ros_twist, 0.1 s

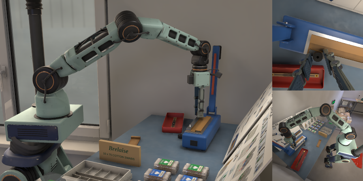R 615 210 99, 1 0 -100, 23 -97 0, 33. Base. Camera 512 -1081 463, -13 97 -20, 99 13 -1

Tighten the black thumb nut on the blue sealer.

twist: {linear: {x: -0.001, y: -0.004, z: 0.002}, angular: {x: -0.01, y: -0.01, z: 0.70}}
gripper: {position: 0.013}
cmd_vel: {linear: {x: 0.000, y: 0.000}, angular: {z: 0.00}}
